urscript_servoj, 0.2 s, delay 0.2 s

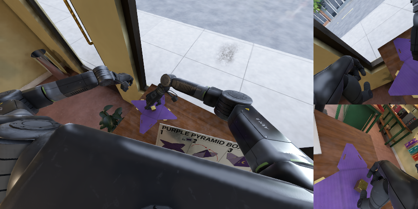R joints 63 1 -93 62 104 -64 -79, 359 121 39, 0 0 -100, -65 76 0, 21, tips 17 22 106, 17 72 108, 7 43 74, -10 40 66, -21 39 60. L joints 27 68 -47 117 41 -53 40, 419 302 116, 0 0 -100, -98 19 0, 8, tips 17 -30 106, 18 -63 108, 6 -44 74, -10 -40 66, -22 -39 60. Torso joints 390. Base. Head 15 61. Camera 55 20 664, 46 12 -88, 25 -97 0
servoj([1.0926, 0.0105, -1.6176, 1.0881, 1.8161, -1.1093, -1.3794]) # right
rq_move(200) # right
set_thumb([0.017, 0.022, 0.106]) # right
set_index([0.017, 0.072, 0.108]) # right
set_middle([0.007, 0.043, 0.074]) # right
set_ring([-0.010, 0.040, 0.066]) # right
set_little([-0.021, 0.039, 0.060]) # right
servoj([0.4706, 1.1869, -0.8238, 2.0403, 0.7210, -0.9230, 0.6940]) # left
rq_move(233) # left
set_thumb([0.017, -0.030, 0.106]) # left
set_index([0.018, -0.063, 0.108]) # left
set_middle([0.006, -0.044, 0.074]) # left
set_ring([-0.010, -0.040, 0.066]) # left
set_little([-0.022, -0.039, 0.060]) # left
set_torso([0.390])
set_base([0.000, 0.000, 0.0000])
set_head([0.2555, 1.0700])

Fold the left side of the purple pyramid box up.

servoj([1.1158, 0.0726, -1.6323, 1.1272, 1.8592, -1.2799, -1.6344]) # right
rq_move(222) # right
set_thumb([0.017, 0.026, 0.106]) # right
set_index([0.018, 0.063, 0.108]) # right
set_middle([0.006, 0.043, 0.073]) # right
set_little([-0.021, 0.039, 0.059]) # right
servoj([0.3839, 1.1652, -0.8399, 2.0150, 0.6021, -0.8571, 0.7571]) # left
rq_move(232) # left
set_little([-0.021, -0.039, 0.060]) # left
set_base([0.000, 0.000, 0.0002])
